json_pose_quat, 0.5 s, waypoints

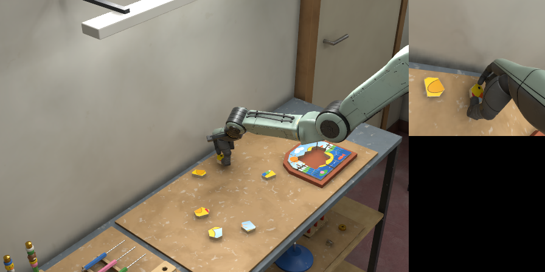R 761 27 33, 0 0 -100, 85 -52 0, 23, tips 22 27 129, 22 85 131, 8 52 81, -14 49 72. Base. Camera -359 1302 1227, 58 -61 -54, -74 -68 -2
{"arm": {"position": [0.761, 0.027, 0.033], "rotation": [0.000, -0.872, -0.490, -0.002], "gripper": 0.023, "thumb": [0.022, 0.027, 0.129], "index": [0.022, 0.085, 0.131], "middle": [0.008, 0.052, 0.081], "ring": [-0.014, 0.049, 0.072]}, "base": [0.000, 0.000, 0.000]}

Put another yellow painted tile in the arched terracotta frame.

{"arm": {"position": [0.711, -0.033, 0.057], "rotation": [0.000, -0.819, -0.574, 0.000], "gripper": 0.008, "thumb": [0.022, 0.032, 0.127], "index": [0.023, 0.079, 0.129], "middle": [0.008, 0.053, 0.077], "ring": [-0.014, 0.051, 0.068]}}
